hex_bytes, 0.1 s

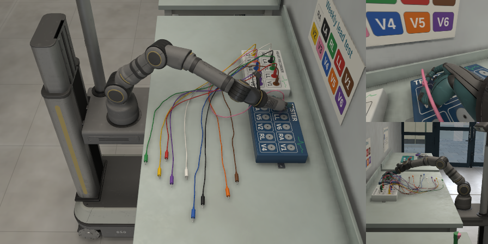R 363 1008 1054, 47 66 58, 78 -2 -62, 3, tips 15 28 90, 18 48 91, 5 38 53. Base. Camera 1917, -1 72 69, 100 1 0

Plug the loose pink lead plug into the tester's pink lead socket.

800800800800800800F2680E7EA800801821801800800800800800800
